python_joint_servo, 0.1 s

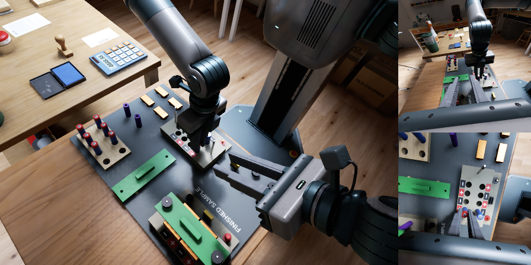R joints 99 12 -108 102 -85 72 -4, 543 25 73, 0 0 -100, -100 -4 0, 17. L joints 84 57 -78 99 -47 60 -57, 615 169 252, 3 -84 -54, -100 -3 0, 34. Torso joints 580. Camera 825 264 662, -44 -37 -82, -73 68 8
right.servo_j([1.726, 0.208, -1.884, 1.778, -1.482, 1.264, -0.073])
right.gripper.move(0.017)
left.servo_j([1.461, 0.991, -1.359, 1.721, -0.827, 1.042, -0.999])
left.gripper.move(0.034)
torso.move(0.580)

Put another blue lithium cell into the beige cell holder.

right.servo_j([1.724, 0.207, -1.886, 1.776, -1.484, 1.263, -0.065])
right.gripper.move(0.032)
